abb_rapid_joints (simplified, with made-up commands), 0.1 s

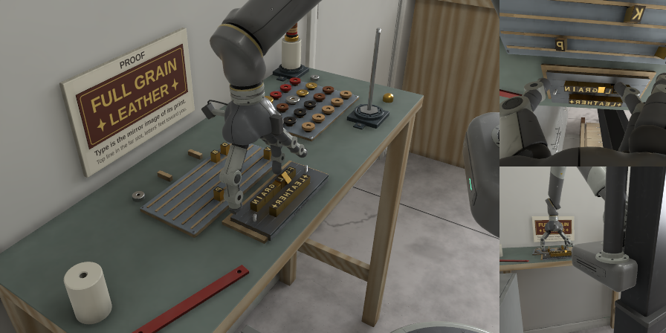R joints -34 31 -32 110 9 59 82, 539 79 53, -8 4 -100, -33 -94 -1, 120, tips 0 -73 176, 30 125 157, 0 71 178, -30 123 159. Torso joints 803. Base. Camera 333 833 631, 23 -79 -57, -97 -26 -3
MoveAbsJ [-34.3,30.7,-32.5,110.5,8.8,58.8,81.5], v10, fine, tool0;
g_MoveTo 120.2;
Set_thumb [0.0,-72.5,175.8];
Set_index [30.3,124.5,157.2];
Set_middle [0.0,71.0,177.8];
Set_ring [-30.3,122.8,158.8];
Set_torso [802.9];
Set_base [0.0,0.0,0.0];

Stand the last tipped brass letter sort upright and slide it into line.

MoveAbsJ [-39.8,26.3,-35.0,117.3,10.7,47.7,88.1], v300, fine, tool0;
g_MoveTo 118.7;
Set_thumb [0.0,-71.9,175.3];
Set_index [30.3,124.7,157.5];
Set_middle [0.0,69.8,178.3];
Set_ring [-30.3,125.2,156.4];
Set_base [-0.1,0.0,0.0];
